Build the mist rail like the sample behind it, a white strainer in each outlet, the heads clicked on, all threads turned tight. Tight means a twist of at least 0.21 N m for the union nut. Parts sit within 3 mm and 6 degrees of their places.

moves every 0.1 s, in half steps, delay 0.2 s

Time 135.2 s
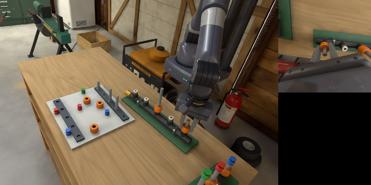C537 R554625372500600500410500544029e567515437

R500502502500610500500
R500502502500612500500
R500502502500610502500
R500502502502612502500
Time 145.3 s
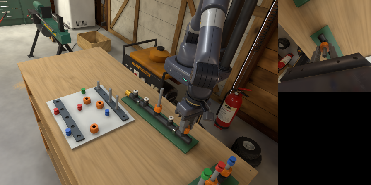C537 R554626372500600500404500471029e567515437

R500502502500524500500
hold
hold
R500502502500498500510
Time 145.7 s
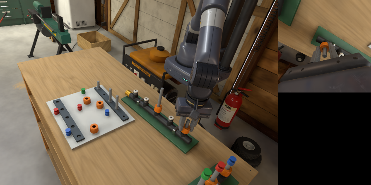C537 R554626372500600500400500500029e567515437

R500502502500498500508
hold
hold
R500498502500494500500
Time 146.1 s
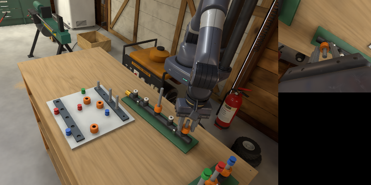C537 R554627372500600500400500500037e567515437

R500498502500458500500
R500498502500420500500
R502496502500402500500
R502496502500400500500
R499498504498400498500
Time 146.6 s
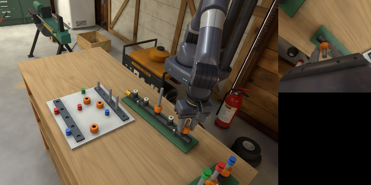C537 R554627372500600500408500461037e567515437

R499498504500398498500
R500498502500398500500
R500498500500398500500
R500498502500398498500
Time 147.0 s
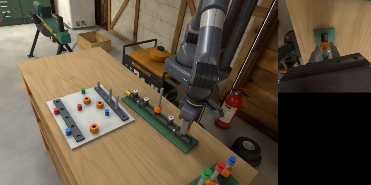C537 R554626372500600501460501408037e567515437

R499498504500400498500
R499498504498400500500
R500498502498398500500
R500498502500398500500
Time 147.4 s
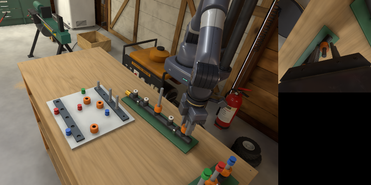C537 R554626372500600501534501406037e567515437

R500498502500406500500
R500498502500442500500
hold
hold
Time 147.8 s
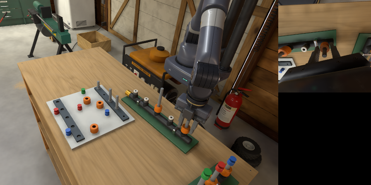C537 R554626372500600500587500451037e567515437

R500500502500500500500
R500500502500500500463
hold
hold
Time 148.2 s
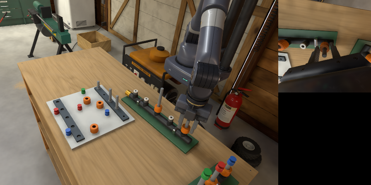C537 R554626372499600500589501454033e567515437

hold
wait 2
R500498502500546500500
R500500502500592500500
R500500502500610500500
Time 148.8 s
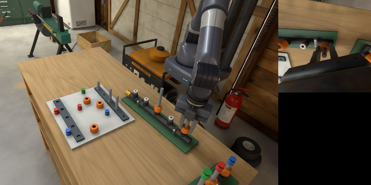C537 R554626372500600500587501450029e567515437

R500500502500610500500
R500500502500610502500
R500502502500608502500
R500502502500598502500
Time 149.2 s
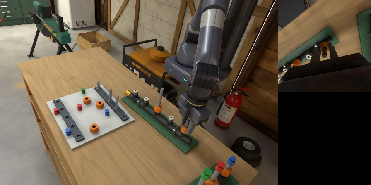C537 R554626372500600500524500403029e567515437

R500502502500586500500
R500502502500572500500
R500500502500562500500
R500500502500558500500
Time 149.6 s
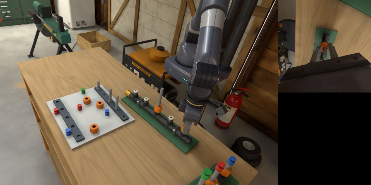C537 R554626372500600500457500410029e567515437

R500500502500554500500
R500500502502538500500
hold
R500500502500506500500
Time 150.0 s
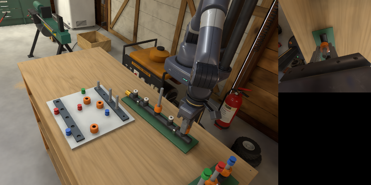C537 R554627372500600500426500432029e567515437

hold
hold
R500500502500502500517
hold
hold
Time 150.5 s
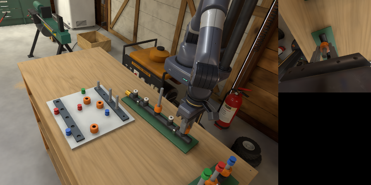C537 R554627372500600500424500435029e567515437

hold
R500496502
R500480502
R500460502
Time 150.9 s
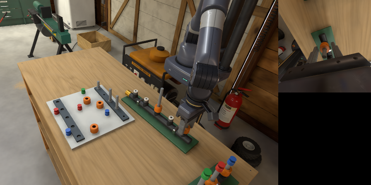C537 R554627372500600500424500435046e567516437

R500438502500502500500
R495424503500504500480
R476418515500510500500
R453420530500516500500
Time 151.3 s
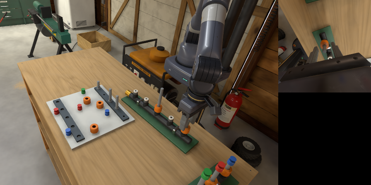C537 R553617372500600500423500436044e568511442

R434432541500520500500
R423448546500520500500
R416462549500520500500
R414470553500520500500
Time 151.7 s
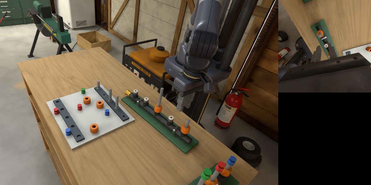C537 R542601378500600500416500446026e564504451

R412478554500518500500
R412486554500518500500
R410494554502520502500
R410502554502520502500
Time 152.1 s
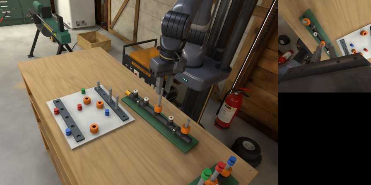C537 R523596389501600500409501459026e557501458

R412512554500520500500
R412520552500520500500
R416530551500518502500
R418540549500518502500
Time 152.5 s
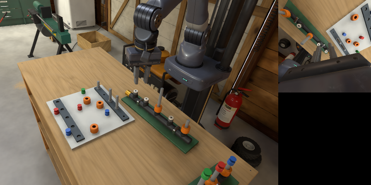C537 R504597401501600500404501473026e548503462

R423550548500520500500
R431558543500518500500
R445556535500514502500
R460546525500512502500
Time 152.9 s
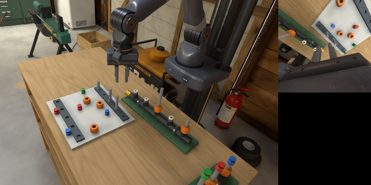C537 R486607411501600500401501488026e538508462

R478532515
R489518509
hold
R500500502
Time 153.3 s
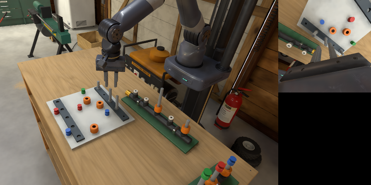C537 R478616415500600500400500494026e532512461

hold
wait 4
R504498503
hold
hold
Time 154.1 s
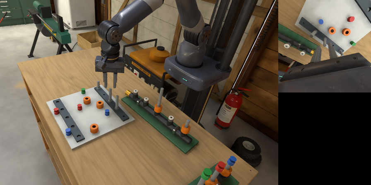C537 R478617416500600500400500494026e532512461

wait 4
R500510502
R499522504
R499530504
R500530502
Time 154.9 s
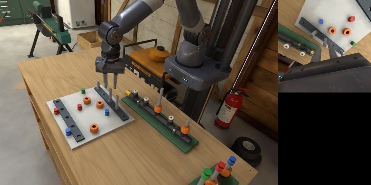C537 R478619416500600500400500494026e531513461

R502528502
R502520502
R500512502500500500500
R500506502
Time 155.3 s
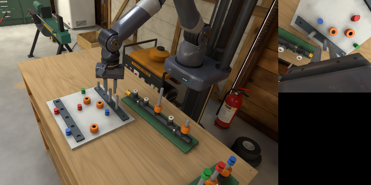C537 R478625416500600500400500494026e529516459

hold
hold
R502498500500500500494
hold
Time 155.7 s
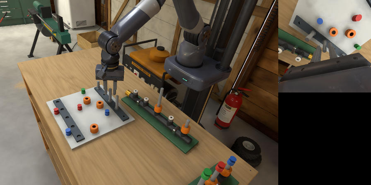C537 R478626416500600500400500494026e529516459

hold
R502498502500500500494
hold
R500498502500500500495
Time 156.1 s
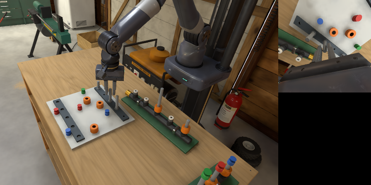C537 R478626416500600500400500494014e529516459

hold
R502500502500500500496
hold
R502498502
hold
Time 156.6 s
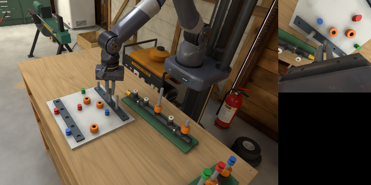C537 R478626416500600500400500494011e529516459

hold
R502482502
R502462500
R508440497
R519426493500502500500
R534416487
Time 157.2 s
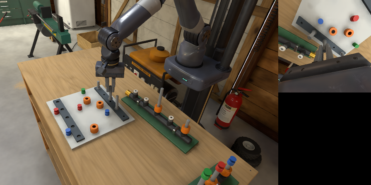C537 R478619415500600500400500494011e532513461

R547414480
R558418474
R565426471500502500500
R569434467
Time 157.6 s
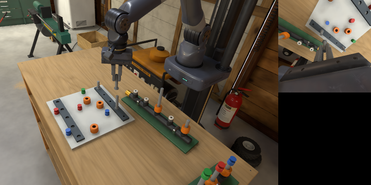C537 R488601411500600500400500495011e542505464

R575438466500502500500
R580448463
R584454461
R584466459500502498500
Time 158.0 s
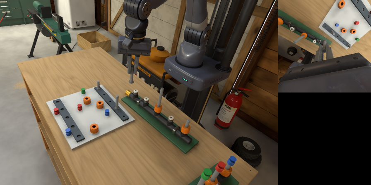C537 R504588403499600500400499497011e553499465

R589476458
R589494458498502500500
R590510460498502500500
R582534463
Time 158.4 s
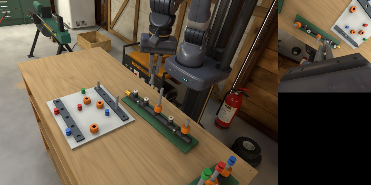C537 R523583393500600500400500498011e561497464

R569558467
R552578475500502500500
R536586485
R521578493
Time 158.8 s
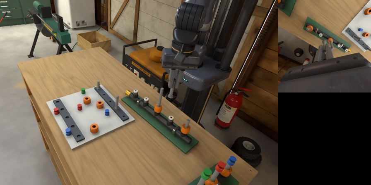C537 R539595386500600500400500499011e565500457

R508564499
R502542502
R502522502
R500508502
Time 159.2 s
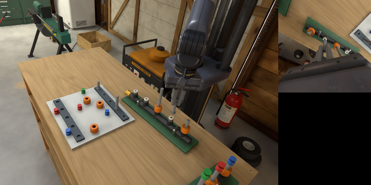C537 R542609384500600500400500499011e564504451

hold
R499498504
hold
hold
hold
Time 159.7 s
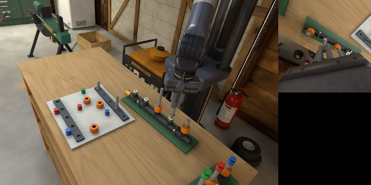C537 R542610384500600500400500499011e564504451

hold
R497498504
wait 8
R500502502
R500506502
R500512502
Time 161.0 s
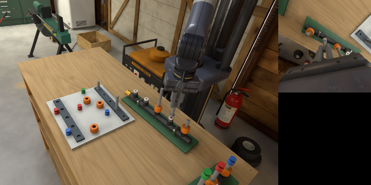C537 R542610385500600500400500499011e563504451

R500514502
R500510502
R500504502
hold
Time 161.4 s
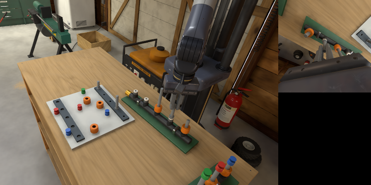C537 R542613384500600500400500499011e563505449

hold
hold
R499498504500502500515
hold
R500498502
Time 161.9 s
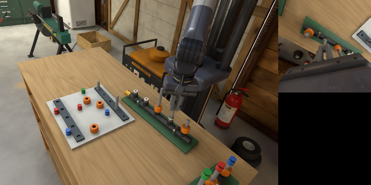C537 R542614384500600500400500499011e563505449

hold
R500490502
R500472502
R495450503498492500500
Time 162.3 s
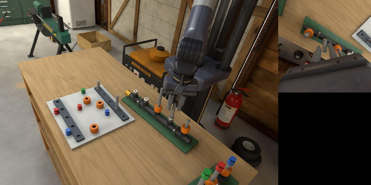C537 R542614384500600500400500500026e563505450

R489432507498478500500
R466430513500464500520
R436446521500456498500
R413470528500450498500
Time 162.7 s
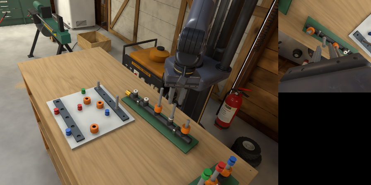C537 R540602385500600499401500489026e564501456

R403490533500448500500
R400506535500448500500
R400516535500448500500
R403522533500448500500
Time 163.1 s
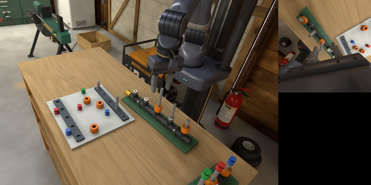C537 R521597391500600500412500453046e555502458

R405526533500448500500
R407530534500448502500
R407534532498448502500
R407538532498448500500
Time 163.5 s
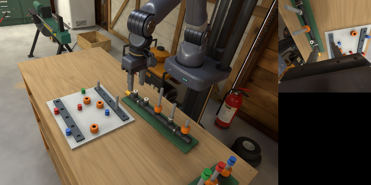C537 R499602398501600500436501423046e544507458

R407540532500448500500
R411540532500448502500
R411544530500448502500
R413546530500448500500
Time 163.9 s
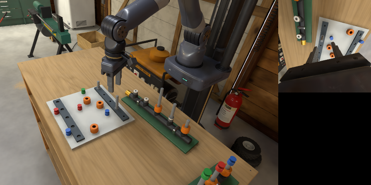C537 R479611405501600500470500405046e532515457

R415552529500446500500
R426550526498452502500
R443546520498464502500
R464534515500478500500
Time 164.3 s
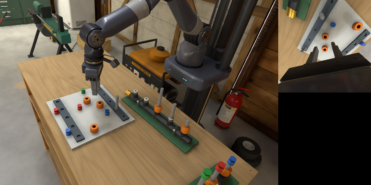C537 R460622411501600500509500400046e519528457

R481524507
R494512503
R500504502500500502500
hold
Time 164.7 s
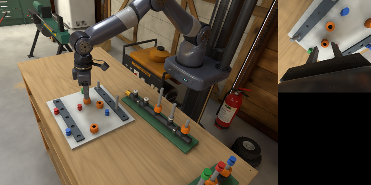C537 R452629413501600500523500403046e515534457

hold
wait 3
R502498500
hold
R502498500
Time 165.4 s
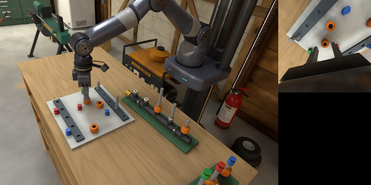C537 R453629413500600500523500403046e515533457

hold
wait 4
R500508502
R500518500
R500524500
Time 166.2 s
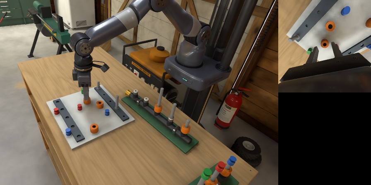C537 R453629413500600500523500403046e515534456

R502526502
R502522502
R502518502
R502510500
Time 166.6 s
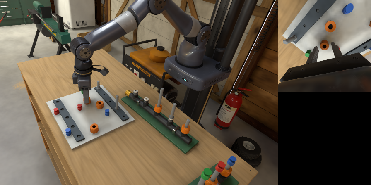C537 R453635413500600500523500403046e514537456

R502504502
hold
R500500502
R500498500500500500460
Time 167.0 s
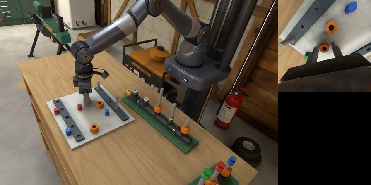C537 R453637413500600500523500403046e513537455

R502498500500500500460
R502498502500500500460
R502498502500500500465
hold
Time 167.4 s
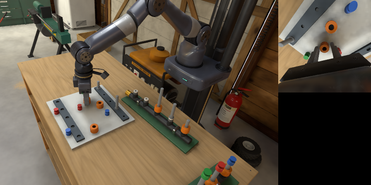C537 R453637413500600500523500403031e513538455

hold
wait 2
R502486502498494500500
R504472501498484500500
R510462497500470500500
